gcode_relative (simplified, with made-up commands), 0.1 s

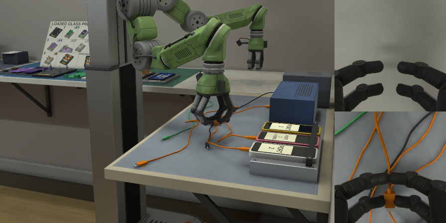R 395 -369 897, -1 -2 -100, 68 73 -2, 0, tips 19 -8 130, 18 6 131, -18 12 129, -18 -14 130. L 365 440 920, 0 0 -100, -1 100 0, 18, tips 18 16 130, 18 -17 130, -18 -17 130, -18 17 130. Base. Camera 714 -1482 1251, -37 89 -26, 93 38 -2

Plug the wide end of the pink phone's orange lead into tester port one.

T1 G91 G1 X2.8 Y22.9 Z0.7 A0.3 B-0.1 C3.1 S0.0
T2 G91 G1 X0.0 Y0.0 Z0.0 A0.0 B0.0 C0.0 S17.3
